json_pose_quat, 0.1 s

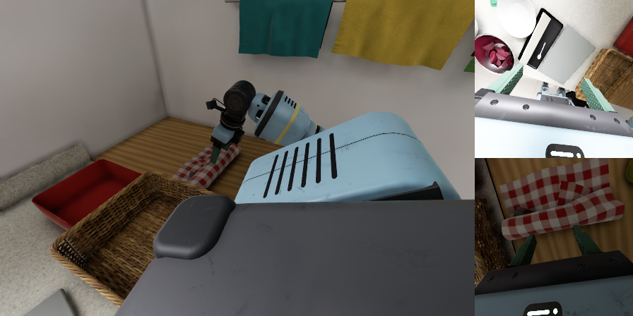R 335 -600 1000, 33 -5 -94, -15 -99 0, 70. L 483 123 1354, 0 0 -100, 0 -100 0, 110. Base. Head -72 36. Camera 109 -83 1389, 25 -77 -59, -95 -31 0
{"right": {"position": [0.335, -0.600, 1.000], "rotation": [0.013, 0.983, -0.073, 0.170], "gripper": 0.070}, "left": {"position": [0.483, 0.123, 1.354], "rotation": [0.002, 1.000, 0.001, 0.002], "gripper": 0.110}, "base": [0.000, 0.000, 0.000], "head": [-1.256, 0.629]}

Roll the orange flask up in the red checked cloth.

{"right": {"position": [0.333, -0.599, 0.996], "rotation": [0.012, 0.983, -0.073, 0.169]}}
